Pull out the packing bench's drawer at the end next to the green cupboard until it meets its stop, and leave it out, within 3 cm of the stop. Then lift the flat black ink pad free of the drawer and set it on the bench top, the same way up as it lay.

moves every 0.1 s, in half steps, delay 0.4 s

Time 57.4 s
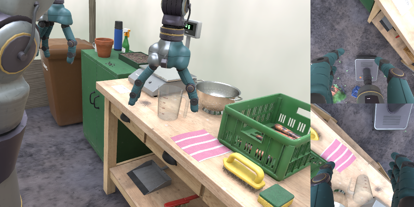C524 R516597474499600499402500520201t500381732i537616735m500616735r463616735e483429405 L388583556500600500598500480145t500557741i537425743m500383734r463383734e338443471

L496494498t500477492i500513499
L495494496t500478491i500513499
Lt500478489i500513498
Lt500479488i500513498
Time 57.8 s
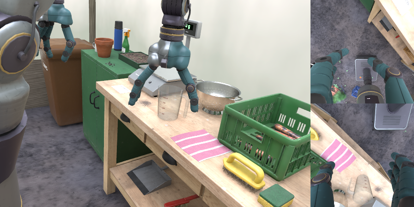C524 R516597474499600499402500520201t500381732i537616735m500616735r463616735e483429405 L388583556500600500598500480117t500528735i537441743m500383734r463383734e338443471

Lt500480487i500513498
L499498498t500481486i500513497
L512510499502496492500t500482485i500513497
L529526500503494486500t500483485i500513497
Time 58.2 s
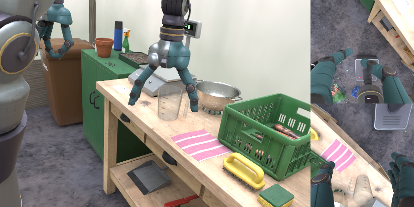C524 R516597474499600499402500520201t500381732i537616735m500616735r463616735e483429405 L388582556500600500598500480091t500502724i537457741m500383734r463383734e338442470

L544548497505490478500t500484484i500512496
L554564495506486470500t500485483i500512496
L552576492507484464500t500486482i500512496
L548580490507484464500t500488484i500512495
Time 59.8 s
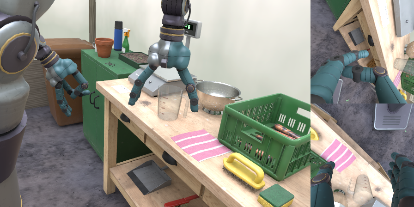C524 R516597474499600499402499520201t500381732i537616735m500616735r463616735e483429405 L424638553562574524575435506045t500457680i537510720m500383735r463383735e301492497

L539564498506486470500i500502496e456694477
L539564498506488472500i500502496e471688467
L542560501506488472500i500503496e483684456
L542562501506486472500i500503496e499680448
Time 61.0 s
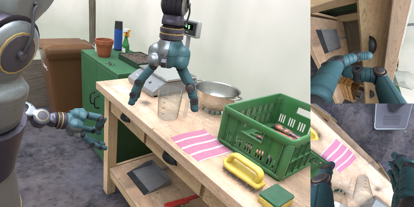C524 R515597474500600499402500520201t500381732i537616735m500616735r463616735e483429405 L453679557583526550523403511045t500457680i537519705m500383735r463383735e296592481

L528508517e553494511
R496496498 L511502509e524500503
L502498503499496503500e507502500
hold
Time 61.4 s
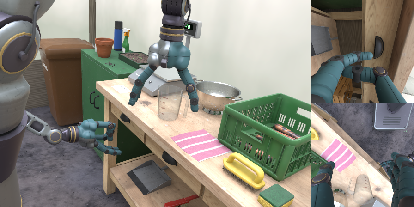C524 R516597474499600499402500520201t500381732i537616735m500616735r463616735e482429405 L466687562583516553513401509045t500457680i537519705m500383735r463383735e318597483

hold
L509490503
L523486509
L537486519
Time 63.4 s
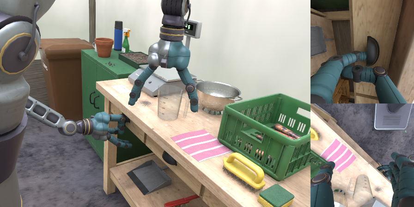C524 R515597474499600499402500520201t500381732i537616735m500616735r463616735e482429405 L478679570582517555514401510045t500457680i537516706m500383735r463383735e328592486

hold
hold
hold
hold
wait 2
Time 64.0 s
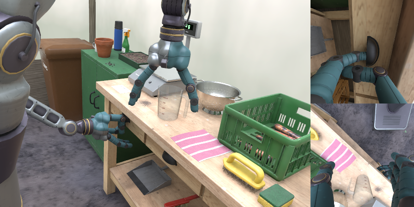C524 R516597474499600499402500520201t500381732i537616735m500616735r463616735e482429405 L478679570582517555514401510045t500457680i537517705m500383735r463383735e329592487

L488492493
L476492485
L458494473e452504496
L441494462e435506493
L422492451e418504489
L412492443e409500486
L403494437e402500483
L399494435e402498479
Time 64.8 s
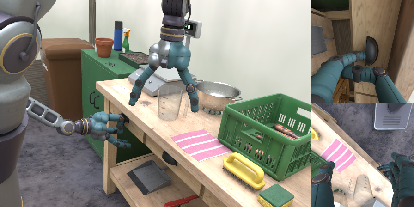C524 R516598474499600499402499520201t500381732i537616735m500616735r463616735e482429405 L474678567582517554514402510045t500457680i537515708m500383735r463383735e320592486

L395494432e401496474
L395494432e405492469
L395496432
L395496432
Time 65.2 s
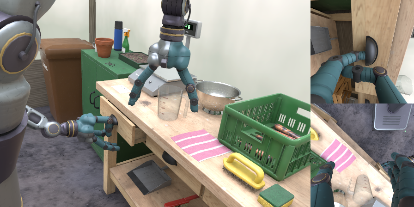C524 R516598474499600499402499520201t500381732i537616735m500616735r463616735e482429405 L457678556582518554515402510045t500457680i537514709m500383735r463383735e300591483

L394496431
L394496431
L394496431
L397496431
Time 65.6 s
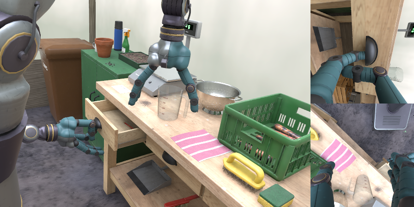C524 R516597474499600499402499520201t500381732i537616735m500616735r463616735e483429405 L437678543582518554515402510045t500457680i537513709m500383735r463383735e281588477

L402494435
L411496441
L424496450e447486463
L438496457e456490467
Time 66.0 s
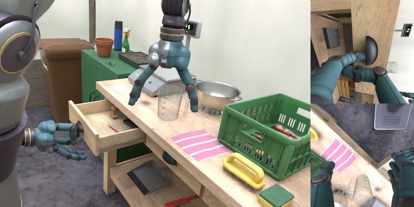C524 R516597474499600499402499520201t500381732i537616735m500616735r463616735e483429405 L417678530582518554515402510045t500457680i537513709m500383735r463383735e265583470

L452496467e467492476
L465494475e476494482
L473494482
L478496485501498502500
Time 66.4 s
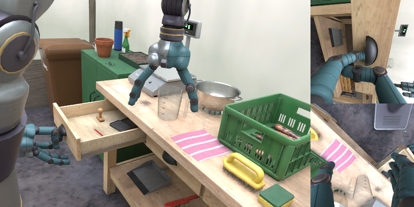C524 R515597474499600499402499520201t500381732i537616735m500616735r463616735e483429405 L401678519583517554514402510045t500457680i537514709m500383735r463383735e254579463

L480498484
hold
hold
R482496517502504499500t500505500i500495500m500495500r500495500 L494504494
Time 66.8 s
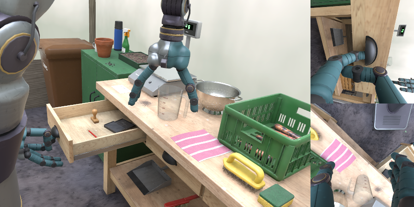C524 R516597474499600499402500520201t500381732i537616735m500616735r463616735e483429405 L397677516583517553514401510045t500457680i537512711m500383735r463383735e252578462

R463500539502508499500t500511500i500489500m500489500r500489500 L503514501
R444506561500510500500t500511500i500489500m500489500r500489500 L503532501
R434514577500512500500t500509499i500489499m500489499r500489499 L495546496
R433522583502514499500t500507499i500489499m500489499r500489499 L480548487
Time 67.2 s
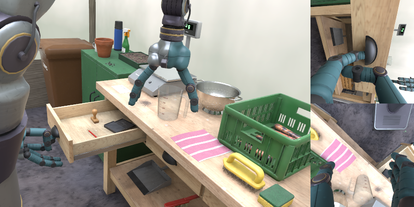C524 R515597475499600499402500521201t500381732i537616735m500616735r463616735e482429406 L397678516583517552514401510045t500457680i537512711m500383735r463383735e253578463

R430528580502514499500t500506500i500489500m500489500r500489500 L467534479i500504496
R431532577503514498500t500507500i500488500m500488500r500488500 L452518464
R433536576504514499500t500508500i500487500m500487500r500487500 L441504458e463490469
R434542575504514499500t500508500i500488500m500488500r500488500 L433500453
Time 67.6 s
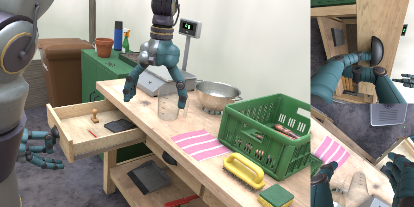C524 R503600489500600499404500529178t500394732i537601735m500601735r463601735e478432418 L397685517583517554514401509045t500457680i537524700m500383735r463383735e256584462

R438544572504514499500t500509500i500488500m500488500r500488500 L432498456
R438548572504514499500t500509499i500495500m500495500r500495500 L444498463
R439552571506514501500t500510499i500495500m500495500r500495500 L461498473
R441556570506514501500t500511500i500497500m500497500r500497500e458554574 L480498484
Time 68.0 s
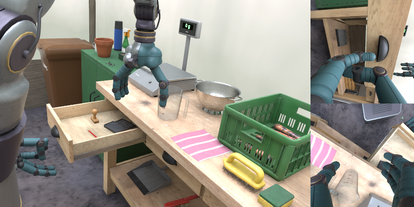C524 R489608505501600499408501540155t500402732i537586734m500586734r463586734e470439434 L386688510582518555515402510045t500457680i537526698m500383735r463383735e249582456

R443556569506514501500t500511500
R444558568504514499500t500504500i500496500m500496500r500496500
R446562567506514498500i500499500m500499500r500499500
R448566566506514498500t500503500
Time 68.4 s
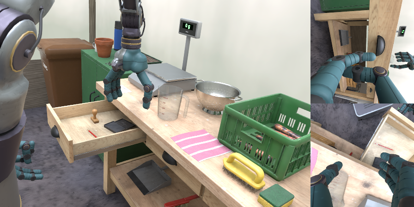C524 R476619521502600500414501550136t500413732i537577734m500577734r463577734e461450450 L375689503582518555515402510045t500457680i537526698m500383735r463383735e244579453

R450568562506514498500t500507500i500497500m500497500r500497500
R453572560506510501500t500503500i500501500m500501500r500501500
R457574558506506501500t500501500i500501500m500501500r500501500
R465572549506504501500
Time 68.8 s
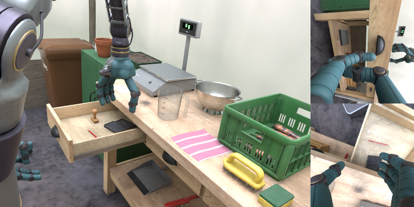C524 R464633536502600500420502560127t500419732i537574734m500574734r463574734e451463464 L375689503582518555515402510045t500457680i537526698m500383735r463383735e245579453

R473566539 L501496497
R488552525
R497538514
R503518505
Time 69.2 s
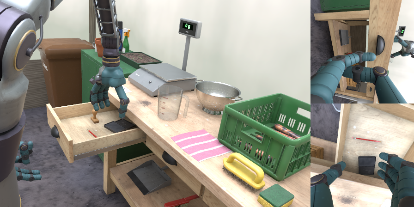C524 R453649549503600500425502566123t500423732i537574734m500574734r463574734e443480475 L375689503582518554515402510045t500457680i537526698m500383735r463383735e245579453

R503504501
hold
hold
hold
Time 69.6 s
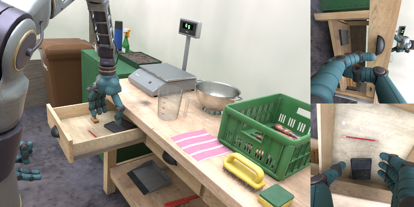C524 R450660554503600501425502566123t500423732i537575734m500575734r463575734e442489479 L375689502582518554515402510045t500457680i537526698m500383735r463383735e244579453

hold
R503494498 L504496499
R505492497 L506496498
hold
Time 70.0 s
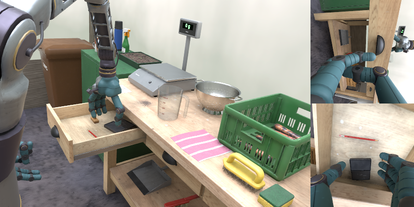C524 R450660554503600502425500566123t500423732i537575734m500575734r463575734e443489478 L375689502582517554514402510045t500457680i537526698m500383735r463383735e245579453

L502498499
hold
hold
R505512497 Lt500538534i500443533m500563501r500563501
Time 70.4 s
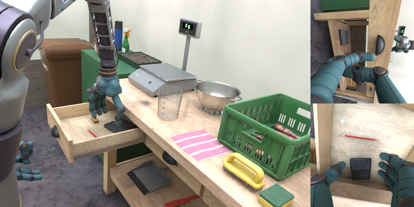C524 R451660554503600503425500566123t500423732i537575734m500575734r463575734e443488478 L376688502582517554514402510045t500457680i537526698m500383735r463383735e245579453

R508528494 Lt500593550i500418537m500558500r500558500
R511548495 Lt500590544i500419528m500539497r500539497
R514556500 Lt500574523i500457508m500499497r500499497
R517550503 Lt500552507i500470501m500486499r500486499
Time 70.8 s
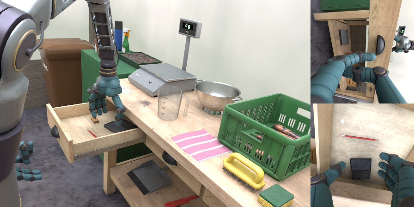C524 R451661554503600503425500566123t500423732i537575734m500575734r463575734e443489478 L376689503582517554514402510036t500462687i537517707m500397738r463397738e245579453

R515534509 Lt500542503i500477500m500483500r500483500
R511520509 Lt500533500i500476500m500482500r500482500
R508512504 Lt500525499i500480499m500482500r500482500
Lt500518499i500482500m500482500r500482500
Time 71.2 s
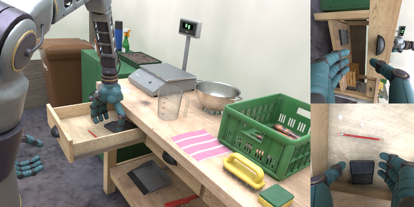C524 R454672554503600501425501566123t500423732i537575734m500575734r463575734e445499481 L376689503582517554515402510096t500556732i537437735m500431735r463431735e245579453

R502500499 Lt500518500i500483500m500483500r500483500
Lt500519500i500482500m500486500r500486500
Lt500519500i500484500m500489500r500489500
Lt500514501i500486500m500486500r500486500
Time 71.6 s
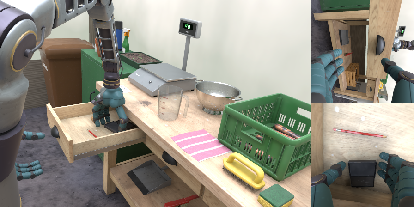C524 R455675556502600502425500566123t500423732i537575734m500575734r463575734e447503482 L376689503582517554514402510155t500592732i537409735m500409735r463409735e245579453

Lt500506501i500492500m500488500r500488500
Ri500501501 Lt500503501
Lt500505499
Rt500502500i500497501m500497500r500497500 Lt500504499
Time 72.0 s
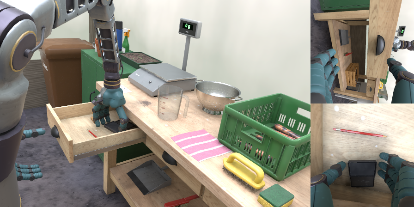C524 R455675556502600503424500566123t500423732i537574734m500575734r463575734e447503482 L376689503582517554514402510195t500613733i537387735m500390735r463390735e245579453

R501498497t500508500i500491500m500491500r500491500 Lt500503499
R502496496t500511500i500488500m500488500r500488500
Rt500511500i500489500m500490500r500490500
Rt500502500i500500499m500499500r500499500
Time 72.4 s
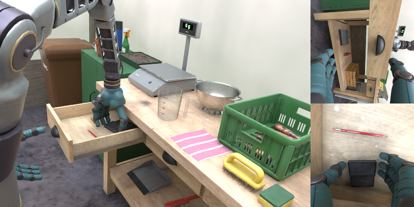C524 R455675556502600503424499565123t500423732i537574735m500574734r463574734e447503482 L376689503582517554514402510202t500619733i537383735m500383735r463383735e245579453

Rt500506500i500501500m500498500r500498500
Rt500510499i500499500m500495500r500496500
Ri500497500r500495500
Rt500511499i500494500m500492500r500492500
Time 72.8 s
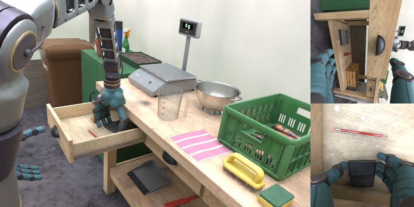C524 R455675556502600503425500566106t500430732i537564735m500565734r463565734e447503482 L376689503582517554514402510202t500620732i537383735m500383735r463383735e245579453

Rm500491500r500491500
Rt500511499m500490499
R501498497i500499500r500491499
R499498496
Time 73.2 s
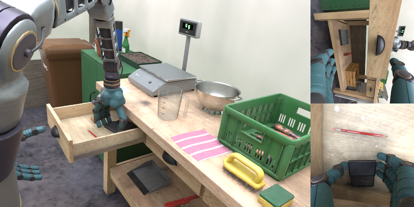C524 R455675556502600503425500566105t500433732i537563734m500566735r463566735e446503482 L376689503582517554514402510202t500620732i537383735m500383735r463383735e245579453

hold
hold
hold
R494490494
R486480490
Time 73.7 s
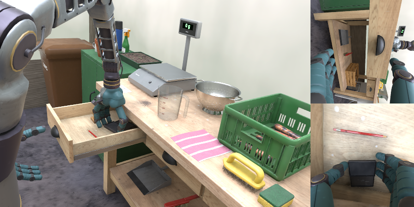C524 R455675556502600503425500566104t500432732i537561734m500565734r463565735e446502482 L376689503582517554514402510202t500620732i537383735m500383735r463383735e245579453

R473470482i500499500m500492500
R460462472 L501496497
R440462460e452452493
R426458450e440448492
R426446450497502499500
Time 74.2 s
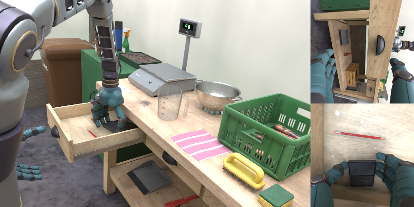C524 R452672554502600503425500566104t500432732i537561734m500565734r463565735e444498481 L376689503582517554514402510202t500620732i537383735m500383735r463383735e245579453

R439428459
R459412470497504499500
R471400478496506501500
R484394487496508501500
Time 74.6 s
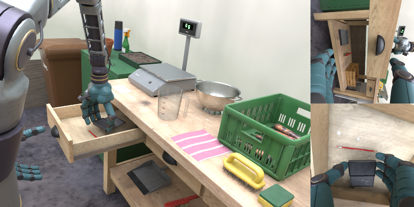C524 R438664545503600504425499566104t500433732i537560734m500566735r463565735e434484478 L376689503582517554514401510202t500620732i537383735m500383735r463383735e245579453

R494392494496508501500
R512398504496510501500
R531408518497512502500
R561440534497514502500
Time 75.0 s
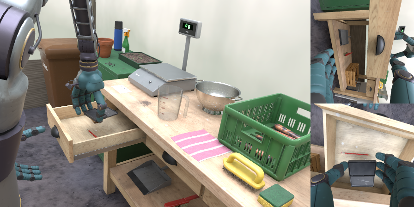C524 R430644540503600504428499569104t500433732i537560734m500566735r463565735e428467470 L376689503582517554514401509202t500620732i537383735m500383735r463383735e245579453

R585470549497514499500
R596490554497512499500
R595494557500510500500e540550528
R594500555503510501500
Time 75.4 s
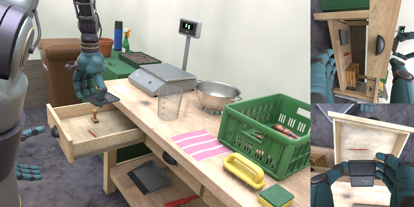C524 R436626543503600503434499575104t500433732i537560734m500566735r463565734e432457464 L376688502582517554514401509202t500620732i537383735m500383735r463383735e245579453

R592508552502510499500
R592518552503508498500
R582526549504506499500
R557534532504504499500
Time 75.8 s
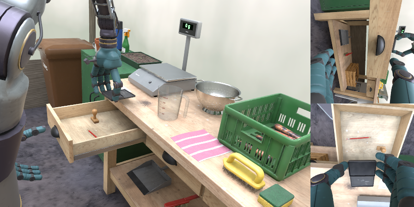C524 R455625556502600501440501580104t500433732i537560734m500566735r463565735e441467469 L376689503582517554515402510202t500620732i537383735m500383735r463383735e245579453

R532538515
R511530505
R503516501505500497500
R499504498
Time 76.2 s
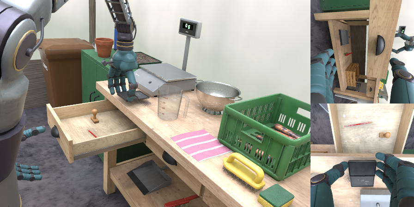C524 R471631566502600500444501583104t500433732i537560734m500566735r463565735e450481474 L376689503582518554515402510202t500620732i537383735m500383735r463383735e245579453

hold
hold
Rt500508500m500493500r500494500
R501498497t500503500m500498500r500498500
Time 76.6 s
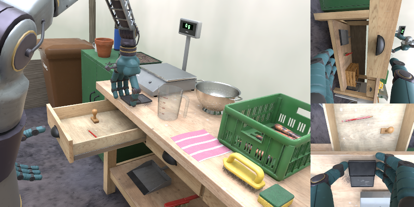C524 R473635567503600502445500583104t500432732i537560734m500566735r463565734e450484475 L376689502582517554514402510202t500620732i537383735m500383735r463383735e245579453

Rt500499500i500501500m500501500r500501500
R499498496t500499500i500502500r500501500
R499496496t500498500i500503500m500502500r500502500
R501494497t500498500i500504500m500503500r500502500
R501488497t500494500i500508500m500506500r500506500
R501480497t500490500i500513500m500509500r500509500
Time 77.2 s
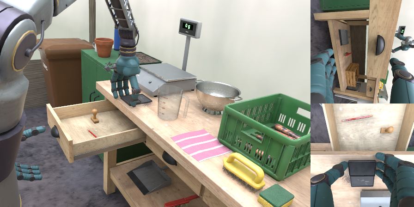C524 R473635567503600502445500583107t500431732i537560734m500567735r463566734e450484475 L376689503582517554514402510202t500620732i537383735m500383735r463383735e245579453

R501464497t500492500m500506500r500507500
R499450496t500496500i500507500
R490434492
R479426483
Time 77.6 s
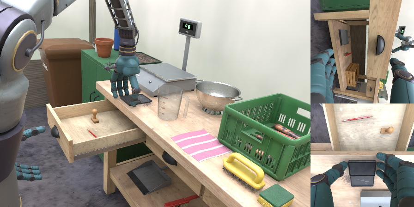C524 R472634566503600502445500583115t500427732i537566734m500571735r463570735e450482475 L376689503582517554514402510202t500620732i537383735m500383735r463383735e245579453

R466424474
R460430472
R463444474e473464484
R474460479
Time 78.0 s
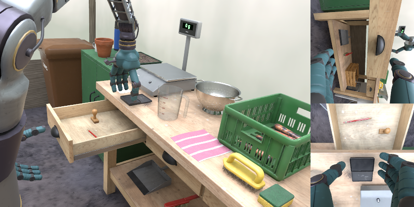C524 R471624566503600503445500583125t500422732i537575734m500575735r463575734e448473471 L376689503582517554514402510202t500620732i537383735m500383735r463383735e245579453

R487478487
hold
hold
R503500498
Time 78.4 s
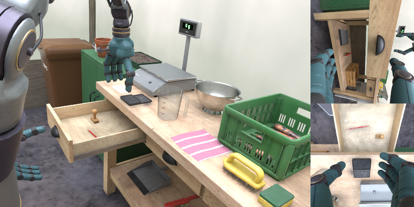C524 R463610560503600503445499583125t500422732i537575734m500575735r463575734e444461465 L376689502582517554514401509202t500620732i537383735m500383735r463383735e245579453

hold
hold
hold
hold
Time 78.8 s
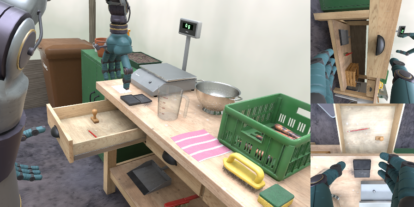C524 R462609560503600502445500583125t500422732i537575734m500575735r463575734e443461465 L376689503582517554514402510202t500620732i537383735m500383735r463383735e245579453

hold
hold
hold
hold
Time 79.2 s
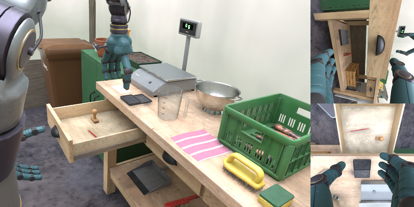C524 R462609560503600502445500583125t500422732i537575734m500575735r463575734e443461465 L376689503582517554514402510202t500620732i537383735m500383735r463383735e245579453

hold
hold
hold
hold
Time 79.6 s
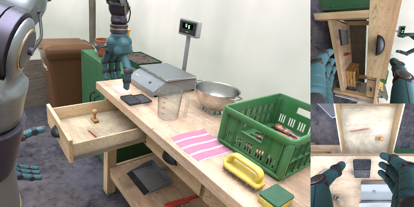C524 R462609560503600502445500583125t500422732i537575734m500575735r463575734e443461465 L376689503582517554514402510202t500620732i537383735m500383735r463383735e245579453

done
